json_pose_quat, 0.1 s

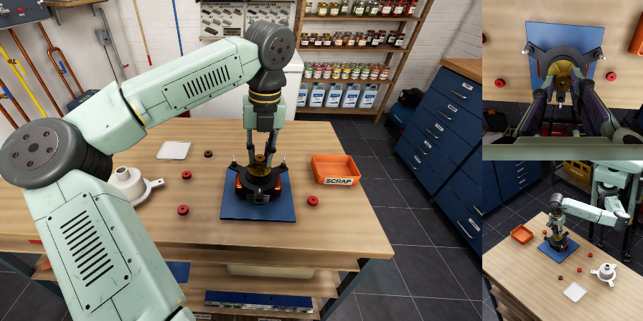R 633 -147 136, 0 0 -100, -19 -98 0, 26. Base. Camera 239 -18 474, 75 -16 -65, -21 -98 0
{"arm": {"position": [0.633, -0.147, 0.136], "rotation": [0.001, -0.995, 0.096, -0.002], "gripper": 0.026}, "base": [0.000, 0.000, 0.000]}

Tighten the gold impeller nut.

{"arm": {"rotation": [0.001, -0.944, 0.330, 0.002], "gripper": 0.017}}
